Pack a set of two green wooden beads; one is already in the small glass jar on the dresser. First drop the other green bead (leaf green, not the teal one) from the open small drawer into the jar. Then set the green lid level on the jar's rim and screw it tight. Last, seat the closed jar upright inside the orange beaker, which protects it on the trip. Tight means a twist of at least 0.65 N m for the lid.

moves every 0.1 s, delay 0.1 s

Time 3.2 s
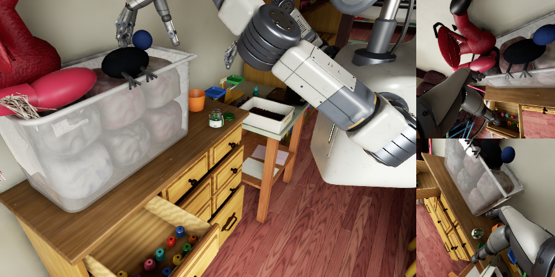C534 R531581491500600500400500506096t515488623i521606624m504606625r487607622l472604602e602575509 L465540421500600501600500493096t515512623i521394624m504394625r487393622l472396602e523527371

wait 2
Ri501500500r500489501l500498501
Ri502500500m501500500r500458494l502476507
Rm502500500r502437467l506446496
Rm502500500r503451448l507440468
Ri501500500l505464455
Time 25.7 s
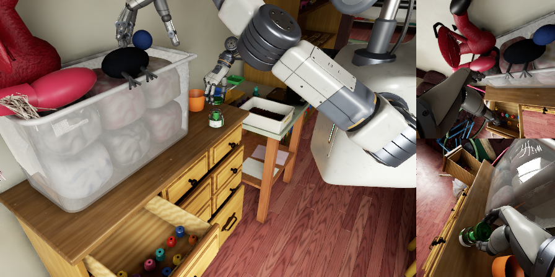C534 R507626516500600500430500429046t515517624i525578625m506579625r490543556l478542550e582579511 L465540421500600501600500493096t515512623i521394624m504394625r487393622l472396602e523527372

R499518499
R500515499t505545482i495475494
R500512499e501502499
R500509500
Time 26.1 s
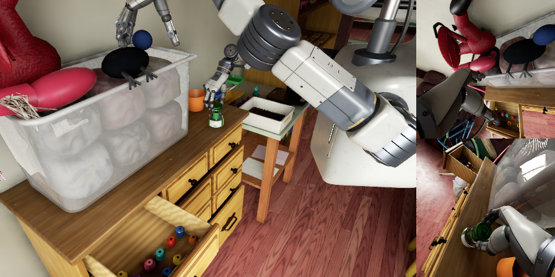C534 R506633515500600500430500429046t515517624i525578625m506579625r490543556l478542550e582583510 L465540421500600501600500493096t515512623i521394624m504394625r487393622l472396602e523527372

R500507501
R500505500
hold
hold
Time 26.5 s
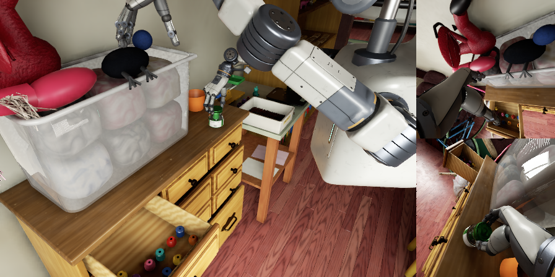C534 R506636515500600500429500429047t516517624i524579625m506579625r490543556l478542550e581583510 L465540421500600501600500493096t515512623i521394624m504394625r487393622l472396602e523527371

hold
R500502500
R500507500
R500510500500501500500
R501513500500504500500
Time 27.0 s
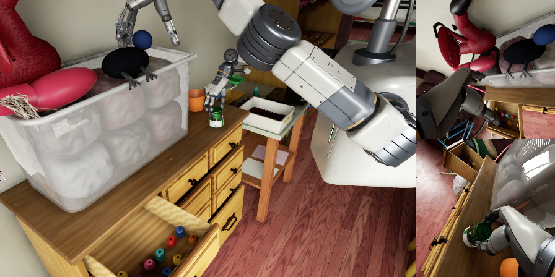C534 R506637515499600500429500429047t516517624i524578625m506579625r490543556l478542550e581584510 L465540421500600501600500493096t515512623i521394624m504394625r487393622l472396602e523527371

R501514500500510499500
R501513500500517498500i498477495
R501514500500525498500
R501515499500533499500
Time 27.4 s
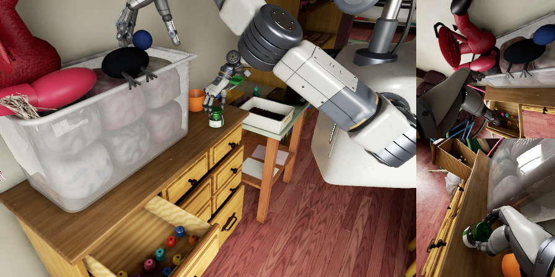C534 R506638515498600500420499440046t516516624i524577625m506577624r490543556l478542550e585583510 L465540421500600501600500493096t515512623i521394624m504394625r487393622l472396602e523527371

R502515499500539499500
R502514499500544498500t504547483m499479494
R503514499499546498500
R503514499499548499500
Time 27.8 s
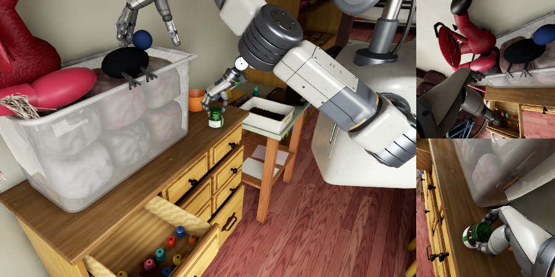C534 R506638515499600501400499492046t515515624i525576625m506577624r490543556l478542550e595581510 L465540421500600501600500493096t515512623i521394624m504394625r487393622l472396602e523527371

R503514500499549500500
R502513500500549499500
R503513501499548499500
R503513502499546499500
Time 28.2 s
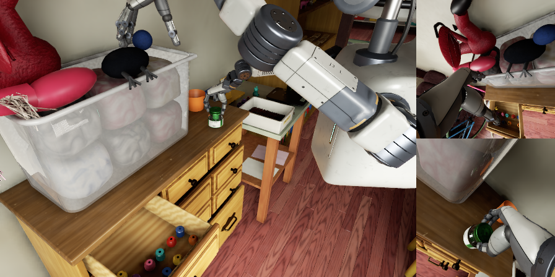C534 R506638514499600501418499557046t512515624i525576625m505577624r490543556l478542550e594584509 L465540421500600501600500493096t515512623i521394624m504394625r487393622l472396602e523527371

R504514502500542499500
R503514501500533499500
R503514500499522498500
R503514500499515498500
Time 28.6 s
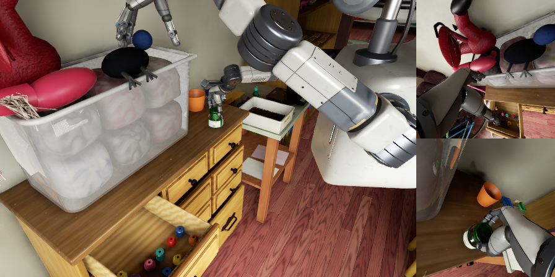C534 R505638515498600501464498593046t514515624i525576625m505577624r490543556l478542550e582592507 L465540421500600501600500493096t515512623i521394624m504394625r487393622l472396602e523527371

R503514500499510498500
R503514500499506498500
hold
hold
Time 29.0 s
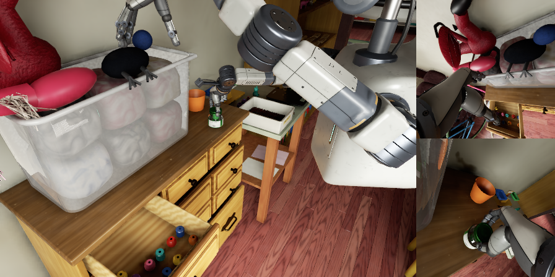C534 R505638515498600501479499598046t514515624i525576625m505577624r490543556l478542550e578596505 L465540421500600501600500493096t515512623i521394624m504394625r487393622l472396602e523527371

R503506500 L501507506t500496501i500504501m500505500r500505500l500503502
R504497500499500497500 L503515509501500500500t500494501i500506501m500501500r500506500l500504502e494504490
R504485499 L507526510507500499500t500479504i500512503m500508500r500507500l500505503e485513476
R503473498499497499500 L511534508513501498500t500494500i500505500m500505500r500505500l500502501
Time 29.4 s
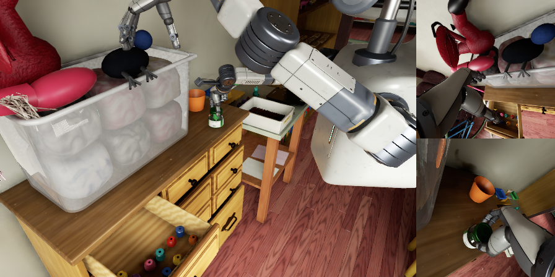C534 R506637515501600500479500598046t515516624i525577625m505578625r490543556l478542550e578595505 L466545423500600503600500493093t515506624i521400625m504396625r488398622l472399604e520530366

R502472494499488499500 L515542507519502497500i500503499m500505500r500505500
R501479490500479499500 L516547509522502496500m500504500r500503500l500502501
R500488487500472499500 L518550510524502496500t500485501i500507501m500507500l500503501
R500495485500468499500 L518549510524502497500t500501500i500499500m500502500
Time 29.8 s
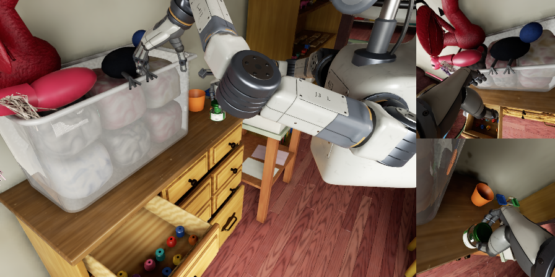C534 R507626512502600500458501591046t515516624i525577625m505578625r490543556l478542550e583587509 L472563428505595531600498491082t515501624i521405625m504404625r488404622l472402605e511549348

R500498484500466500500t504546483m501477493 L519550509524502496500i500498500e498551467
R501498485500466500500 L519551510523503496500t500508499m500498500e504551470
R501498486500467499500 L518551510523503496500
R501498485500467499500 L518551510524502496500
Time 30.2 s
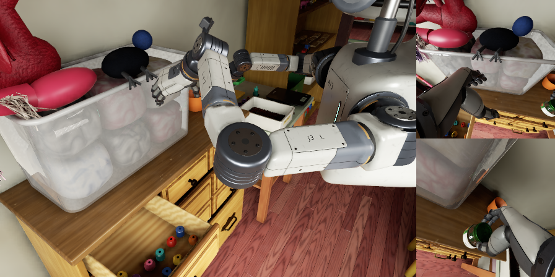C534 R508625506502600501423501564046t514516624i525577625m506578625r490543556l478542550e591586509 L480582433510580559599497487081t515501625i521405626m504405625r488404622l472404606e512566337

R501498485499466500500 L518551511524502497500
R501499485500466500500 L519552511524502497500
R501498486500466500500 L519552511524502496500
R501498486500466499500 L518552511524502496500
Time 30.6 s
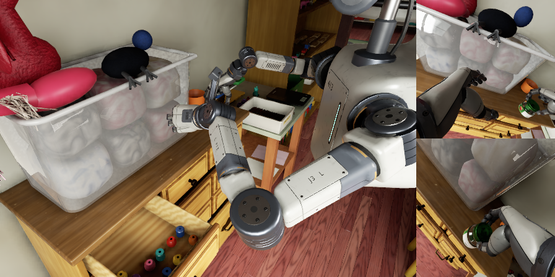C534 R508624499501600501402501519046t514516624i525577625m506578625r490543556l478542550e596589507 L488602438516554583598497483082t515501625i521405626m504405625r488404622l472404606e521592329

R501498485500466499500 L518552513523502497500
R501498485500466500500 L519550516523502497500
R501498485500467500500 L520544523521502497500
R501497485500466500500 L519539531518501497500
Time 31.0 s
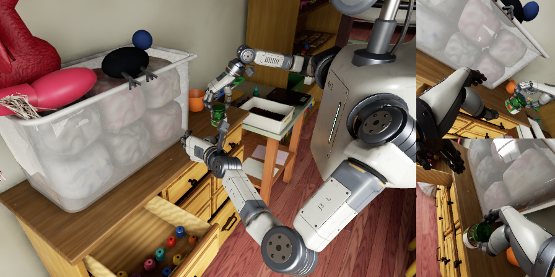C534 R508623492500600502407501463046t514516624i525577625m506578625r490543556l478542550e594585509 L497626445521517596598499479082t515501625i521405626m504405625r488404622l472404606e541618336

R501497486500466500500 L516526536512501498500
R501498486500467500500 L513514534507500499500
R501498489500474499500e483472507 L508506523
R501498491500480500500e486466506 L504502513
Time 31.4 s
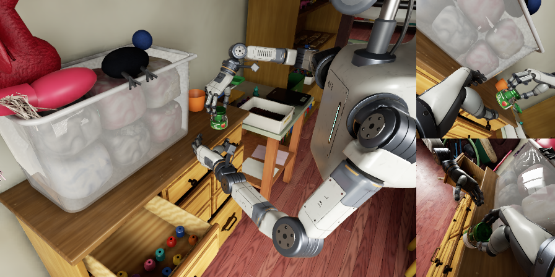C534 R509622486499600502436501423046t514516624i525577625m506578625r490543556l478542550e587575512 L503635460523500597597500477082t515501625i521405626m504405625r488404622l472404606e547624351

R501498492500483500500 L501500508
R501498493500483500500 L501500507
R500497493500481500500t507545484m499476492 L500500504
R500499489499477500500
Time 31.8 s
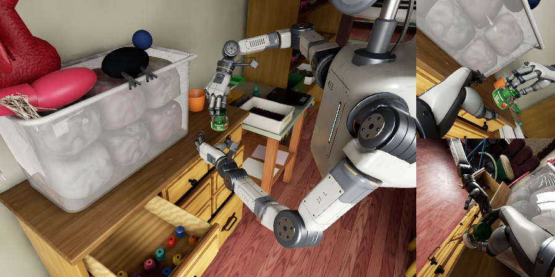C534 R509622483499600502458502409046t514516624i525577625m506578625r490543556l478542550e578553512 L504635463522500597597500478082t515501625i521405626m504405625r488404622l472404606e548624354

R499499489499480500500
R499499492500486500500
R500499496500493500500
Rt503546483
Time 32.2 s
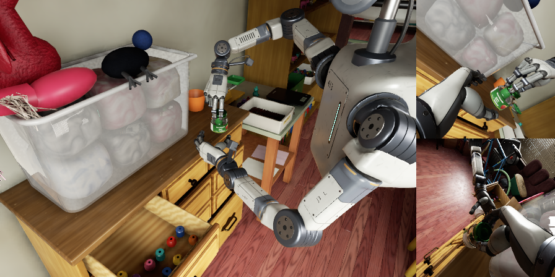C534 R509621479499600502481501402046t516516624i525577625m504577625r490543556l478542550e571549510 L504635464522500598598500478082t515501625i521405626m504405625r488404622l472404606e548624354

hold
hold
hold
R500500500499500500500 L502499506
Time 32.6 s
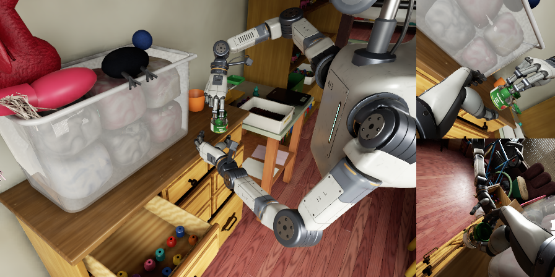C534 R509621479499600501483501401046t515516624i525577625m504577625r490543556l478542550e571549510 L504635464522500598598500478082t515501625i521405626m504405625r488404622l472404606e548624354

L504498513
R500500501499500500500 L506497520
R500500501499500500500 L507496524
R500500501498500500500 L507496524
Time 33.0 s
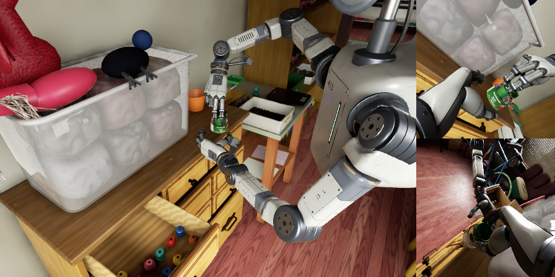C534 R509621479499600500483500401046t515516624i525577625m504577625r490543556l478542550e571549510 L505634469522500598598500478082t515501625i521405626m504405625r488404622l472404606e548625358

L506497520
Rt503546484 L503499511
Le494497501
L500500500500501500500
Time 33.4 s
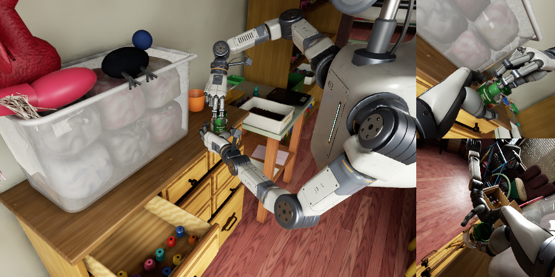C534 R509621480499600498483498401046t515516624i525577625m504577625r490543556l478542550e571550510 L508633477522500598598500478082t515501625i521405626m504405625r488404622l472404606e550624366

hold
Le494498497
Le492497497
Le491496497
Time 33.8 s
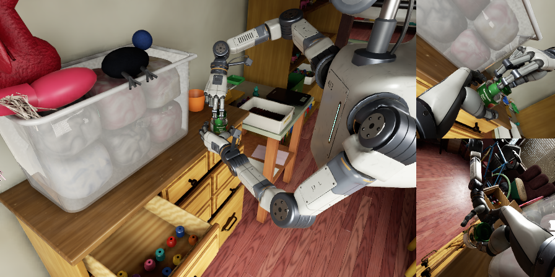C534 R509621479499600498483498401046t514516624i525577625m504577625r490543556l478542550e571550510 L508633477523500597597500477082t515501625i521405626m504405625r488404622l472404606e547623365

Le491495497
Le489494497
Le487492498
Le486491498
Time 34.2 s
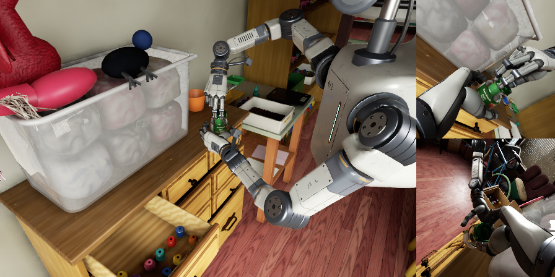C534 R509621479499600498483498401046t514516624i525577625m504577625r490543556l478542550e571550510 L508633477523500597597500477082t515501625i521405626m504405625r488404622l472404606e543621364

Rt503546483m502477491 L500500500t500497500i500503500m500503500r500503500l500502502e485490499
R500499500499500500500 L501500504t500489501i500505501e489492504
L502500509t500498500i500503500e495494509
L502500508t500487500i500507500m500504500r500501500
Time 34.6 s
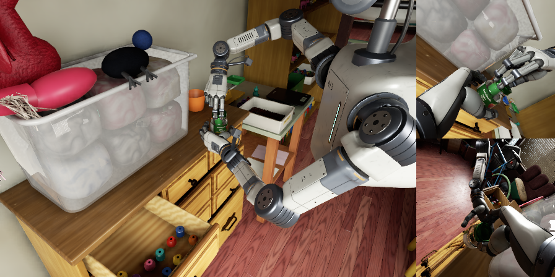C534 R509621479499600498483498401046t512516624i525577625m506578625r490543556l478542550e571550510 L508633477523501597597500477075t515497625i521408626m504407625r488406622l472405607e537617364

Rt507545484m499475491 Lt500503499i500499499m500501500
hold
Rt509545484 Lt500498500i500504500m500505500r500505500l501508502
Lt500496500i500505500m500505500l501510502
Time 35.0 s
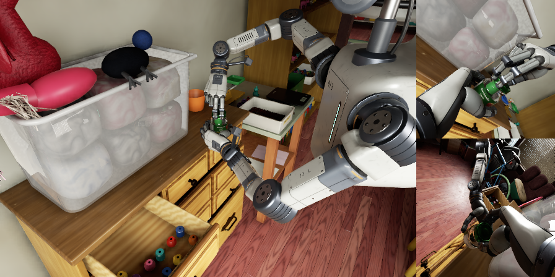C534 R509621479499600498483497401046t510517624i525577625m505578625r490543556l478542550e571550510 L508633479523500597597500477071t515495624i521409625m504409625r488407622l472406607e537616366

Li500505500m500505500r500505500l500509501
Lt500497500i500499500m500505500r500505500l500505500
R500500500 Lt500496500m500505500r500505500l500505500
Lt499500500i500501500m500500499r500506500l501500500
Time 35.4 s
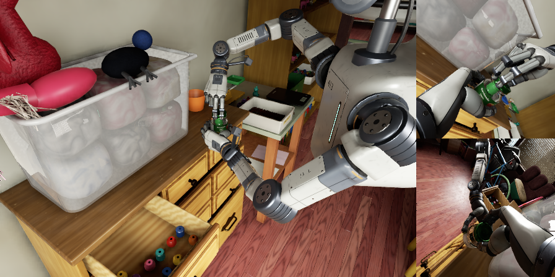C534 R509621479499600497483497401046t513516624i525577625m505578625r490543556l478542550e571550510 L508633479523500597597500477062t515491625i521413625m504414625r488414621l472417609e537616366

Lt500483498i500510499m500504499l500499500
Lt502466493i500520498m500510498
Lt504454487i499525497m500515498
Lt504456487
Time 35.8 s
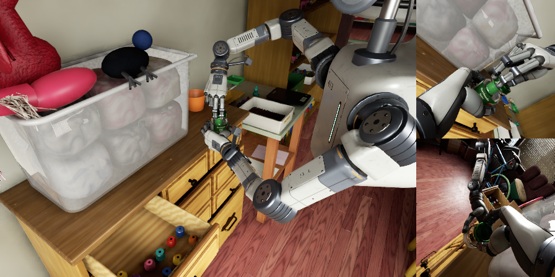C534 R509621479499600497483497401046t513516624i525577625m505578625r490543556l478542550e571550510 L508633479523500597597500477058t515487624i521415625m504414625r488419622l473418609e537616366

Lt505455485i499529495m500519497r500503500l500503500
hold
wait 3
R501500501500510500500
R501500501500520500500
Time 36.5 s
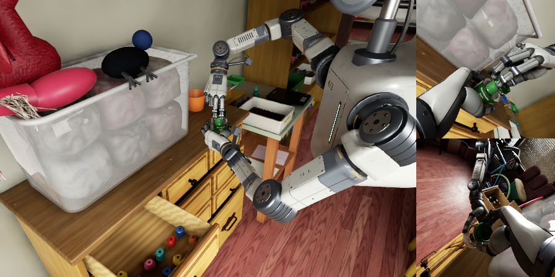C534 R509621479499600498481498402046t513516624i525577625m504578625r490543556l478542550e573551511 L509633479523500597597500477057t515486624i521415625m504414625r488421622l473421609e537616366

R502501501500526500500e533537508
R501501499500529500500e537559506 L499500499
R500502498500533500500
R500501500501540500500
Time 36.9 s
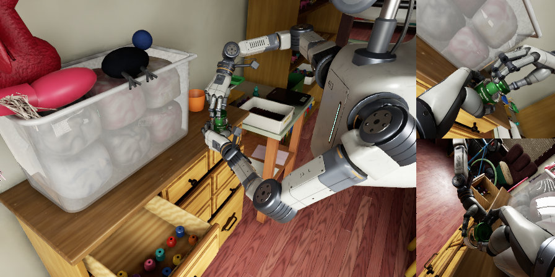C534 R509621479498600498450497413046t512516624i525577625m504578625r490543556l478542550e584565513 L509633479523501597597500477057t514487624i521415625m504415625r488421622l473421609e537616366

R500500501501544500500
R500501501500546500500t508545483
R500501500500544501500
R500501500500542501500
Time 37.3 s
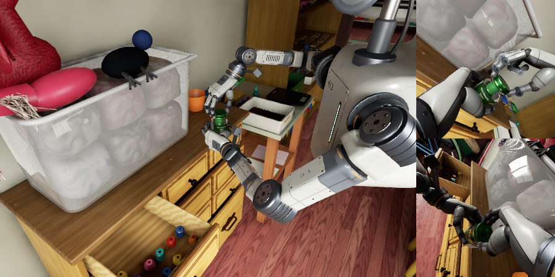C534 R509621479497600500409497459046t513516624i525577625m504578625r490543556l478542550e595582510 L509633479523501597597500477057t514487624i521415625m504415625r488422622l473421609e537616366

R500501500500541500500
R499500500500538500500 Lt506454484
R499500501500531500500
R500499501500526501500
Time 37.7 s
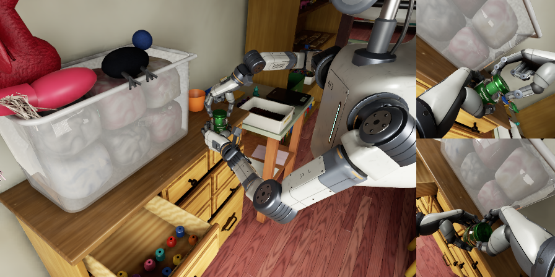C534 R509621479497600501401497517046t514516624i525577625m504578625r490543556l478542550e592580511 L509633479523501597597500477057t514487624i521415625m504415625r488422622l473421609e537616366

R500499501501523501500e468439507
R499499501501521501500
R499500499499518500500
R499499500499515501500
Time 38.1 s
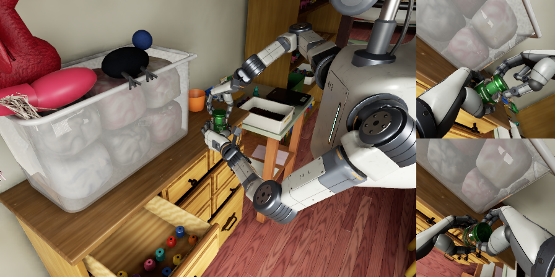C534 R509621479498600503413497550046t515516624i525577625m504578625r490543556l478542550e579557513 L509633480523501597597500477057t514487624i521415625m504414626r488422622l473421609e537617366

R499500500500512501500
R499500500500508500500 Lt507455485
hold
hold
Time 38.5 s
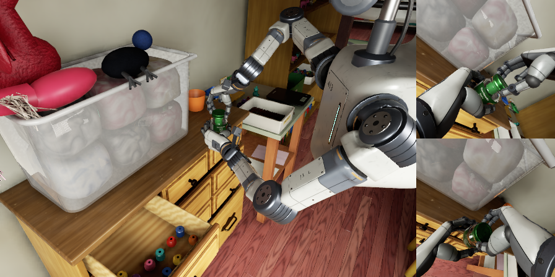C534 R509621479499600502424498564046t515516624i525577625m504578625r490543556l478542550e570548510 L508633479523500597597500477057t515487624i521415625m504414626r488422622l473421609e537617366

hold
R500499500500506501500t504545484
R500499499500512501500
R499500498501513501500
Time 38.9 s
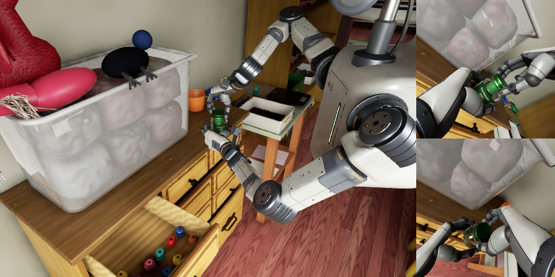C534 R509621479499600502426498568046t515516624i525577625m504578625r490543556l478542550e569547509 L509633479523501597597500477057t516487624i521415625m504415626r488422622l473421609e537617366

R499500498501513501500
R500500499500514501500
R500500500500514501500
R500499500500514500500
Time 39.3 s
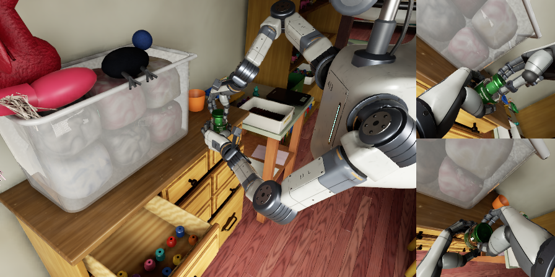C534 R509622478499600503441497581046t511517624i525577625m505578625r490543556l478542550e560542505 L509633479523500597597500477057t516487624i521415625m504415626r488422622l473421609e537617365

R500499500500515500500t511545484
R500500500500515500500
R501500500500514500500t515545484m500474490
R501500500500511501500
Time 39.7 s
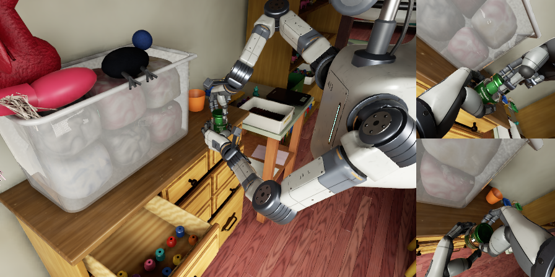C534 R509621479500600503459497591045t506517623i526576625m506579625r490543556l478542550e554540501 L509633479524500597597500476057t516487624i521415625m504415626r488422622l473421609e537617365

R501500500500508501500t518544484i495478494
R501500500500506500500
R500500500500506500500t519545484
R500500500500499500500 L500500500500500500500
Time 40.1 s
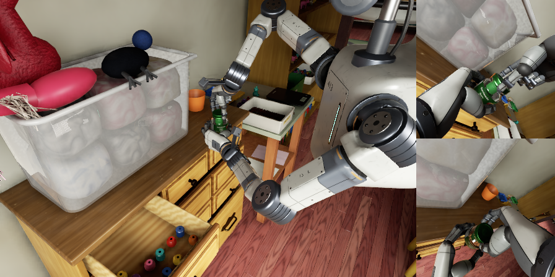C534 R509622479499600503469497595045t506517623i527576625m507579625r490543556l478542550e551540500 L509633479525501597597500475057t516487624i521415625m504415626r488422622l473421609e536616365

Rt520545483
hold
Rt519546482
hold
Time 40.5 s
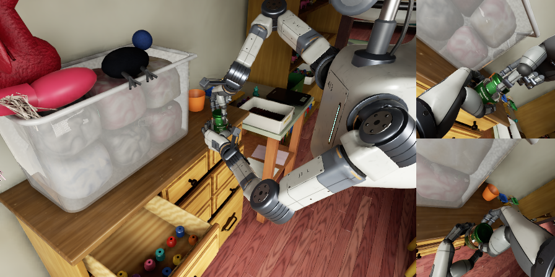C534 R509621478500600503467497594046t509517624i526576625m506579624r490543556l478542550e552540500 L509633479526501597597501474057t516487624i521415625m504415626r488422622l473421609e535616365

R500500500500505501500
R500500500500510501500 Lt504455485r500501500
R499500500500511500500t520547482i494477494
hold
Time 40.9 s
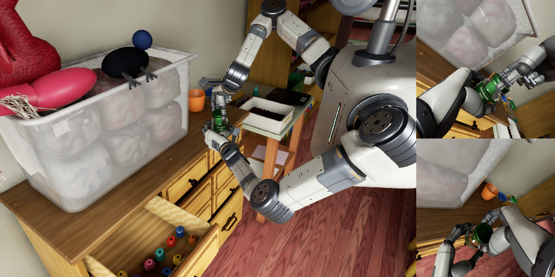C534 R509621478499600503472497596046t509516624i526576625m507579624r490543556l478542550e551540499 L509633479527501596596500473057t516486624i521414625m504414626r488422622l473421609e535616365

hold
hold
R500500500500501501500 Lt502474495i500517499m501511498
R500501500500498501500 Lt500498500i500502500m500501500r500501500
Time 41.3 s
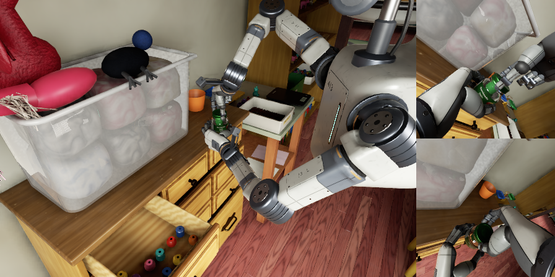C534 R509621478500600503475497597046t509516624i525576625m506579624r490543556l478542550e550539499 L509633479527501596596500473057t516486624i521414625m504414626r487422622l473421609e535615365

R500501501500497500500 Lt500502500i500498500m500498500r500498500l500498500
R500500501500497500500 Lt500504500i500497500m500497500r500496500l500495500
Rt504548482i497477494m500481493 Lt500513499i500492500m500492499r500490500l500490500
Rt494548483 Lt500515500i500488500m500486499r501483499l501489499
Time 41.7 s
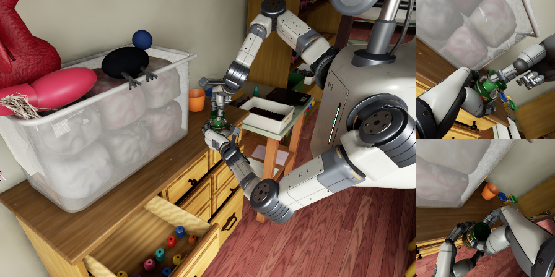C534 R509621478499600502469498595044t531515624i523576625m505572623r490543556l478542550e552540500 L509633480526501597597500474063t516488624i521409625m504411626r487420622l472418609e535616365

Rt490546483m501484494 Lt500510500i500489499m500490499
R500500501t489546483i499476494 L499501498i500495499m500498499r500494500l500495498
R503497508t488546483 L498501492t499500500i500503500m500506500
R505494517 L496500484i501501499r500502500
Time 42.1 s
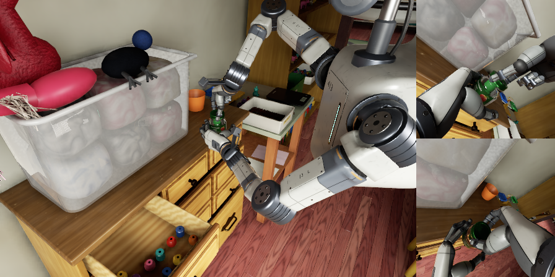C534 R509622479499600503470497595044t529516624i522577625m503573623r490543556l478542550e552540500 L509633479525501597597500475087t515501624i521399626m504400625r488404621l473408608e536616365

R507491530500498500500t492546483m502481493 L493500474t500499500i501503499r500501500
R508489541500496499500 L492500466i500500498
R508490541500495499500 L493499468
R508491539500494499500t500545483i498476494m502477492e552553519 L495499472i500502499
